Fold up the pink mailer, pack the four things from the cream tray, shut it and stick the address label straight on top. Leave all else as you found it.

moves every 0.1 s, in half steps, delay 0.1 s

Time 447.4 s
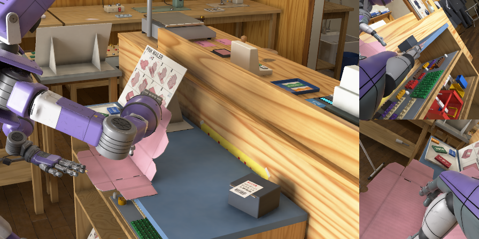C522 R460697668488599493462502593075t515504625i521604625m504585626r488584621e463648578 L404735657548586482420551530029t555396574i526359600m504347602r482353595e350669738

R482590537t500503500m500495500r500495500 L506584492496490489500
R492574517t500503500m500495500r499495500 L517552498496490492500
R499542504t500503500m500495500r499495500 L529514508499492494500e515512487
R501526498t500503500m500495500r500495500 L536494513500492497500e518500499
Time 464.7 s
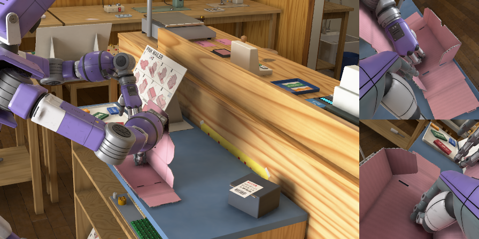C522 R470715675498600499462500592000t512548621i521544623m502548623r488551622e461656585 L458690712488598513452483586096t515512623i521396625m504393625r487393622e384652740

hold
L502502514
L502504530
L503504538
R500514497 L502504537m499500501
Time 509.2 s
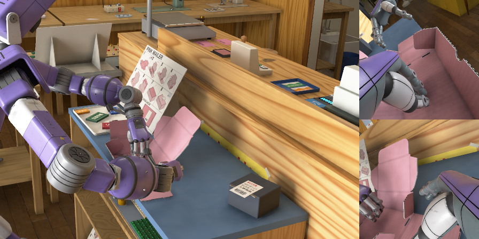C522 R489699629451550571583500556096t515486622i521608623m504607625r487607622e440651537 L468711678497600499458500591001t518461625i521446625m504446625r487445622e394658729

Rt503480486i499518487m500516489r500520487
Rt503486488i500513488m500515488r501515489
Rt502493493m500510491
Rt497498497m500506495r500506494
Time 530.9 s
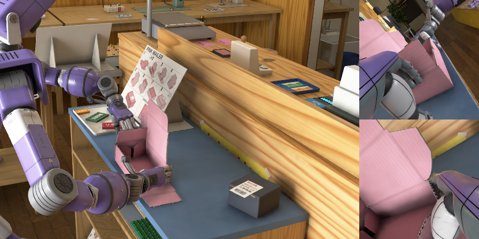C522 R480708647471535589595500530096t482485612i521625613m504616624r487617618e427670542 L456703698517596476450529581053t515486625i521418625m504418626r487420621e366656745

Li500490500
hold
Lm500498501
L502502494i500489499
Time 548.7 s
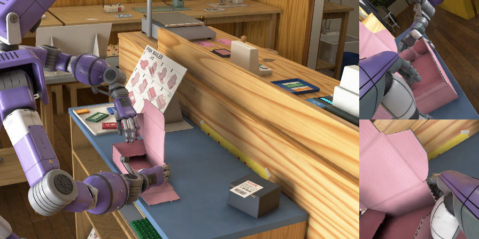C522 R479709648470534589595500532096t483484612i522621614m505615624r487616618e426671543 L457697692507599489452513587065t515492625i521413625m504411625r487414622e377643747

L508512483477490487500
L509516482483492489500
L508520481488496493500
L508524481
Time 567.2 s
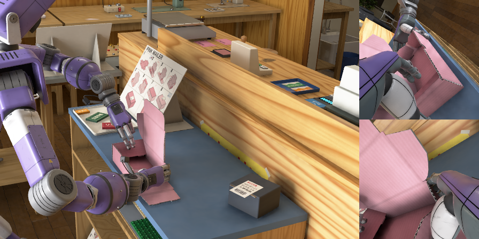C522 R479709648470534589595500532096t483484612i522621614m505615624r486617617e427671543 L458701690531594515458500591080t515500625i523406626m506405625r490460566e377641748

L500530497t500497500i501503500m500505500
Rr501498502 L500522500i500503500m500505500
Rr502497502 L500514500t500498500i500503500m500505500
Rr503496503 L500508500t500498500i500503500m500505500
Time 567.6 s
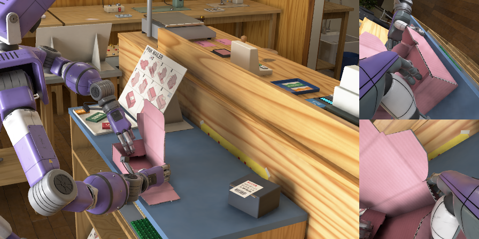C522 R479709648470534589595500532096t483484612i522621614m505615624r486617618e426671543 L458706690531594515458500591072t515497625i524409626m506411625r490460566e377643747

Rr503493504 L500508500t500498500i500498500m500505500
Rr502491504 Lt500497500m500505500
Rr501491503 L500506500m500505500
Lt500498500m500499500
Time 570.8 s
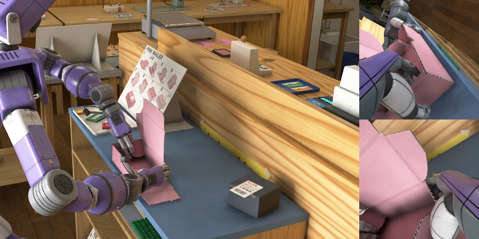C522 R479709648470534589595500532096t484484612i522620615m505615624r488617619e426671543 L458710690531594514458500591051t515473625i524400626m506415625r490460566e377645746

Lt500496500
Lt500496500
hold
Lt500496500
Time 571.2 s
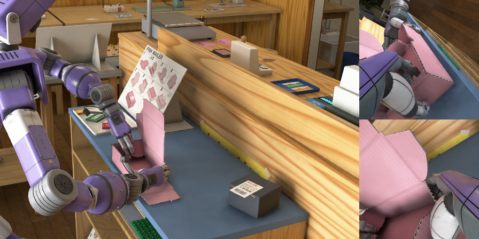C522 R479709648470534589595500532096t484484612i522620615m505615624r488617619e426671543 L458710690531594514458500591046t515468625i524400626m506415625r490460566e377645746

Lt500496500
Lt500496500
Lt500496498i499502500m500502499
Lt502482492i499510502m500510498r500500498
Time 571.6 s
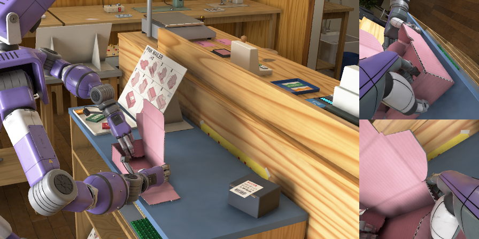C522 R479709648470534589595500532096t484484612i522620615m505615624r488617619e426671543 L458710690531594515458500591043t515466625i524400626m506415625r490460566e377645747

Lt504469484i499518502m499518496r500500497
Lt504465481i499520502m499519496
Lt503469483m500513497r500500497
Rr499498500 Lt503471483i499508499r500500497
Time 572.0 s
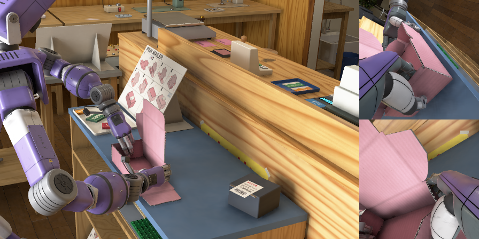C522 R480709648470534589595500532096t482484612i522620615m505615624r488617619e427670542 L458710691531594515458499591015t517456621i523420628m506431622r490459563e377644747

Rr498497500 Lt502470484i500508498m500508499r500500497
Rr497497500 Lt502462483i500511496m499513497r500499497
Rt503510505r498494502
Rr499492503 Lt503463481i500506497m500515495r500499497
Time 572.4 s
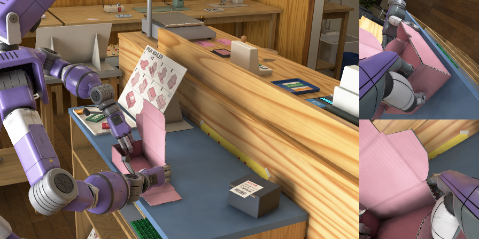C522 R480709647470535589595500532096t481484611i521621614m504615624r485617617e427670542 L458710691531594515458499591004t516451623i522431625m506432624r490458560e377644747

Rr501491504 L502500494t504464479m500517493
L501502496m500518493r500499498
L501504496r500499498
L500504497t503465479
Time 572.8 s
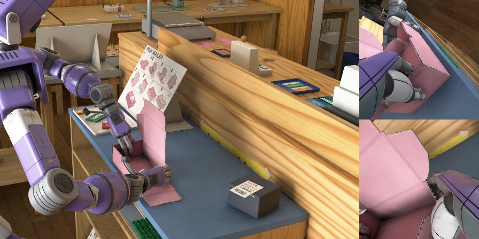C522 R480709647470535589595500532096t481484611i521621614m504615624r486617618e427670542 L458710691531594515458499591003t516449623i523430624m506431625r490457557e376644747

L498506499
L498506499
L498506499
hold
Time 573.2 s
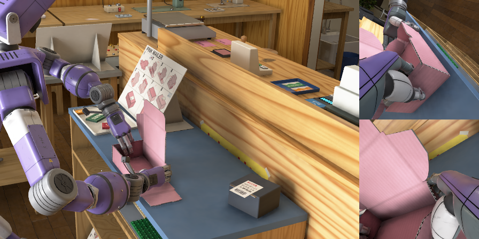C522 R480709647470535589595500532096t482484612i522621614m504615624r486616618e427670542 L458710692531594515458500591003t516448623i523430624m506431625r490456556e376644747

hold
L500510497
L500516497t501471484i499503499m500516493
L500520497t501475487i500501500m500515495
L500524497t500478489i500499500m500513495
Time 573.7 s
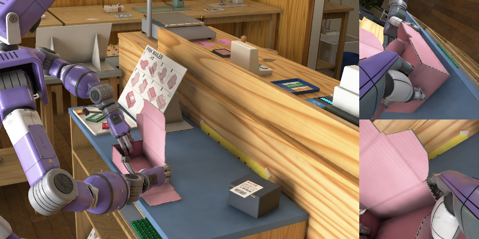C522 R480709647470534589595500532096t482484612i522621614m504615624r486616618e427670542 L458710692532594515458500591004t516449623i522429624m506431625r490456556e375644747

L500528497t502478489i500498500m500512496
L500534497t502479490i500497501m500511497
L498538499t502480491m499510497
L498542499i500498500
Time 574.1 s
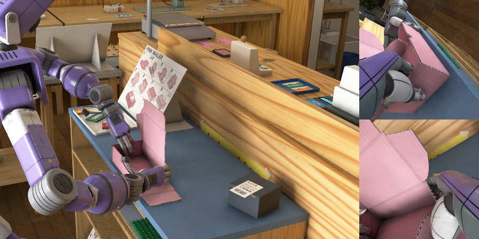C522 R480709647470534589595500532096t482484612i522621614m504615624r486617618e427670542 L458710692533593514458501591006t516450624i523427625m507431624r490456556e375645747

Lt501480491
Lt501480491i500499500m500508498
hold
Lt501480491
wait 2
L498540499507500511500
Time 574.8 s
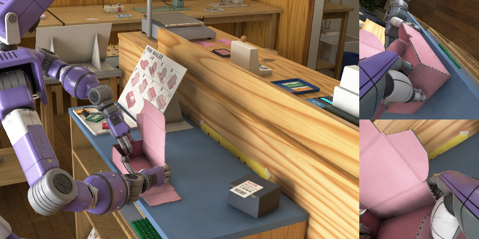C522 R480709647470534589595500532096t482484612i522621614m504615624r486617618e427670542 L458710691534593514458502591008t516451624i523425625m506432624r490456555e375645747

L498540499510500513500
L498538496512500514500t501481492
L498538496515500514500
L498536499515498514500
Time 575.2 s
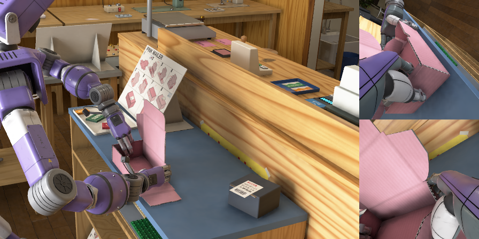C522 R480709647470534589595500532096t482484612i522621614m504615624r486617618e427670542 L458710691531593520459494591008t516452624i523425625m506433624r490457554e378645746

L498534499513498513500
Lt502479491
L496532502504500508500
hold
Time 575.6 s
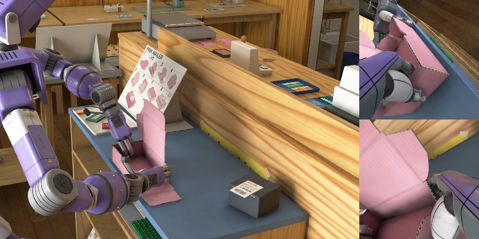C522 R480709647470534589595500532096t482484612i522621614m504615624r486617618e427670542 L458711691528592526459488590008t515452624i523425625m506434624r490457554e380645745

hold
Rt501505503i500499501m500498501r500499500
Rt500501500i500500501m500500501r500500501
Rt498500499i500501499m500501499r500501499
Rt500499500i500501499m500501499r500501499
Rt502496499i500502498m500502498r500502498
Rt505496500i500502497m500502498r500502498 L496532502
Rt513488497i500505495m500509491r501510491
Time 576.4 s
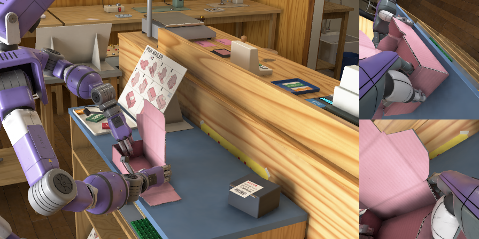C522 R479709647470534589595500532096t483481611i521624612m504618622r486620616e427670542 L458711691528592526459487590008t515452624i523425625m506434624r490457554e380645745

Rt521483492i500506495m500518485r501513488
Rt525485491m500511488r502509491
Rt523493495i500502499
Rt518497496
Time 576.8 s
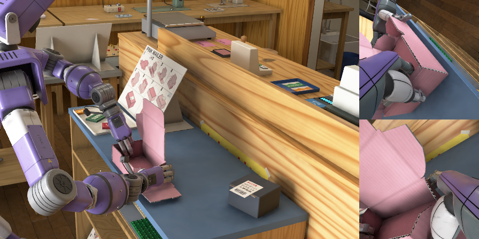C522 R479709647470534589595500532096t502465605i521630607m504632609r487632605e427670542 L458711691528592526459487590008t515452624i523425625m506434624r490457554e380645745

Rt517498497m500499500r500499500 L498524499t504469484i500505499m500511496
Rt516498497 L498518499t506461477i499510498m500515494
Rt513498496 L498512499t506461477
Rt509499496 L498506499i500508498m500519493
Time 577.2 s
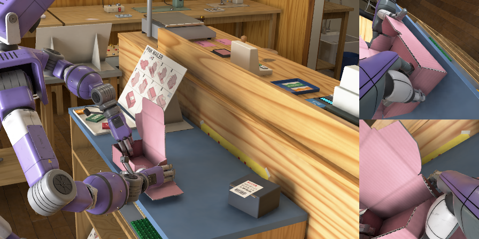C522 R479709648470534589595499532096t522463605i521630607m504631608r488632604e426671543 L458711691528592526459487590004t515451624i522430624m506433624r490456555e381645745

Rt507499497 L497504500496500502500
Rt504498497 L496504502490500500500
Rt501498496 L494506501485498496500i499508498
Rt498498497 L496506502484498495500
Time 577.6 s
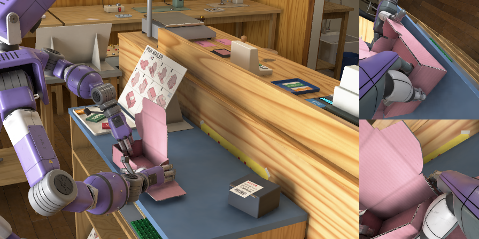C522 R479709648470534589595500532096t528463605i521630607m504631608r488631604e426671543 L458711691529593523459491591004t516451624i523430624m507433624r489456556e379645746

Rt497498497r498499501 L496506502481500495500
Rt497498497 L498506503481500495500
Rt497498497 L496506505484498495500
Rt497498497 Lt504461476i500505499
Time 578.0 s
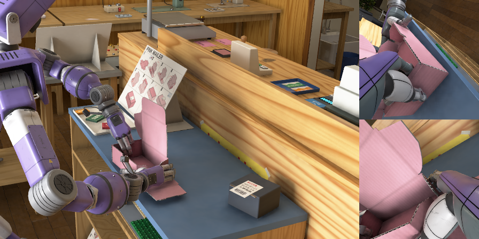C522 R479708648470534589595499532096t523463605i521630607m504631608r488631604e427671543 L458711691533593513459502591004t517452624i523432624m508434625r489455557e374646747

Rt497498497
Rt496498498
Rt495499499r497500500
Rt497500500
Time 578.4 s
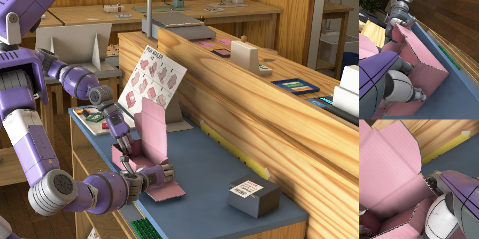C522 R479708648470534589595499532096t518463605i521630607m504631608r488630605e426671543 L458711692534593512459504591004t517451624i523432624m508434625r489455557e374646747

Rt498501501
L498508499496498502500t503461477m497519491
L498514499498498503500e506498499
L500518500500498503500
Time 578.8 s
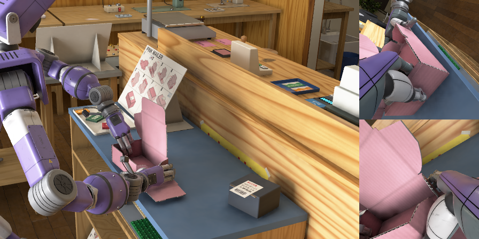C522 R479709648470534589595499532096t515463606i521630607m504631608r488631604e426671543 L458711691534593512459503591004t517452624i523432624m506435625r489455557e375645747

Rr497500500 L500524500502498504500
L500528500502498507500
L499534502502498507500
Rr498499500 L497536500502498507500
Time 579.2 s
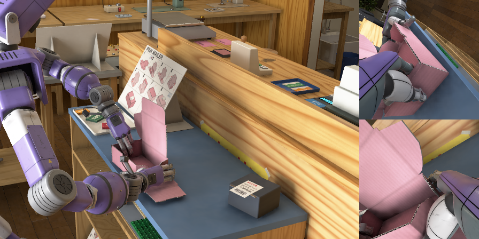C522 R479708648470534589595499532096t515463606i521630607m504631608r487631604e426671543 L458711691533593515459500591003t517452624i523432624m505435625r490456556e376645747

Ri500499500
hold
Rr499499501
hold
R503502500
hold
Rr500499501 Lt502479491i499503500m500509497
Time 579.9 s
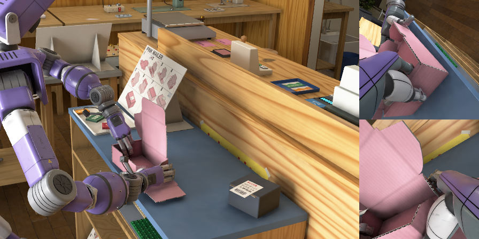C522 R479709648470534589595499532096t515463606i521630607m504631608r487631604e426671543 L458711691532593516459499591004t517452624i523432624m505435625r490456556e377645747

Lt501500500i500501500m500501500r500500501
Lt500501500i500499500m500499500r500500501
Lt500501500i500498500m500498500r500500501
Lt500500499i500496500m500497500r500500501
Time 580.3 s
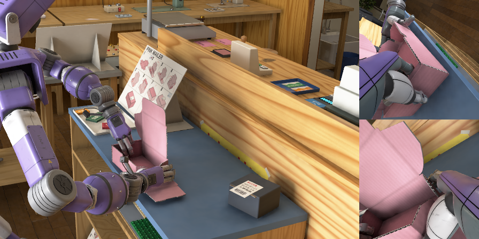C522 R479709648470534589595500532096t515463606i521630607m504631608r487630605e426671543 L459712691533593515459499591009t517456625i523432624m505434625r490456555e377645746

Lt500500499i500496500m500497500
Lt499509498i501492500m500493500r500501502
Rr500501500 Lt498517498i501494501m501495500r500503508
Lt498518498m501498500
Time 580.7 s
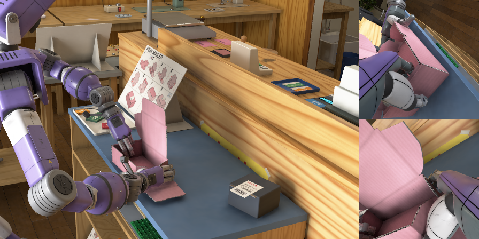C522 R479709648470534589595500532096t515463606i521630607m504631608r487630605e426671543 L459712691533593515459500591023t516464624i524424624m505428625r490457555e377645746

Lt499510500i500500501m501502500r500502513
Lt500502501i500502500m500504500r500501513
Li500504500m500504500r500500512
Li500504500m500504500r500498511
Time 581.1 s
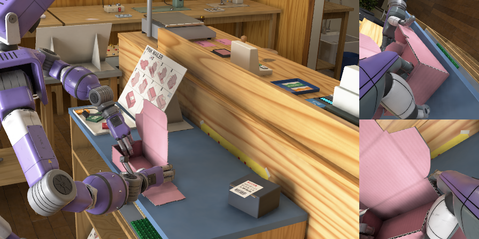C522 R479709648470534589595500532096t515463606i521630606m504631608r487631605e426671543 L458711691534593515459500591032t515474624i524424625m506430625r490461562e376645747

Li500504500r500499510
Li500504500r500498511
Ri501499501 Li500505500m500502500
Li500505500
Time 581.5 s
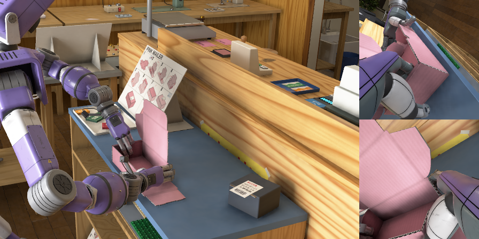C522 R479709648470534589595500532096t515463606i521630606m504631608r487631605e426671543 L458711691535593515458501591027t515473624i524430625m506432625r491461566e376645747

Lm500502500r499497509
Lm500503500
Li500503500
Lr499496509
hold
Ri501499502 Li499504499m500503499r498496508
L498532503t500506500i499498499m500497499
Ri501498502 L500524500i499497499m500496499
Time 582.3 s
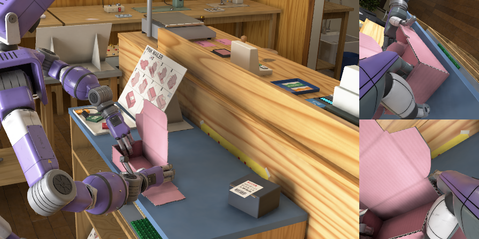C522 R479709648470534589595500531096t515463606i521631607m504631608r487631605e426671543 L458711691534593514458502591027t515474624i524432626m506432626r489460566e376645747

L500514497i500496499m500495499
L502506494i500497500m500497500
R515500481t500500501 L503492490
R534498446500498500500 L505470486r500499504
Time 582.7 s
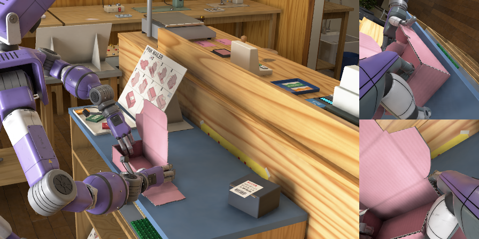C522 R480709647470534589595500532096t515463606i522629608m504631608r487631605e426671542 L458710690531594515458499591036t515479624i523428625m506428625r489458572e377645747

R547492423497490498500i500499500 L505450486499498507500
R542484426491478495500i499501499 L504442488495498509500r501502495
R535478441488470493500 L502446491493496512500r501502493
R530478452488466493500e544462502 L501454493490492513500r501501495
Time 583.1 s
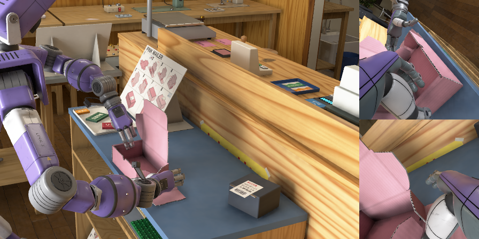C522 R488706632460539583590499544096t515463607i521629608m504631608r487631605e429666539 L459699688526596514457499590036t515479624i523427625m506428625r489459569e380640747

R523478457486466492500 L500464490490488513500r501501497
R517478462486468489500 L499476489491484508500
R512480469485470483500 L499484489491482505500
R506482476487472477500 L499492492492482504500
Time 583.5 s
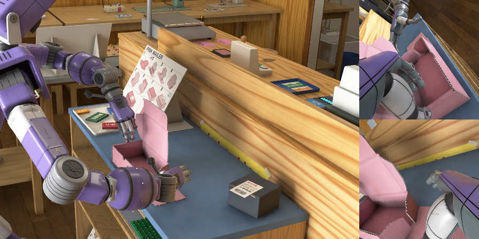C522 R491702624446550568577497563096t515463607i521630607m504631608r487631605e437659541 L459693685518598509447502585036t515479624i523427625m506428625r490460566e380638747

R501484483488476473500 L499494492492482504500
R498484486490478470500 L497494490493482502500
R496484489490480470500 L499496492493482502500e499498502
R494484488492480468500 L499496492493480502500
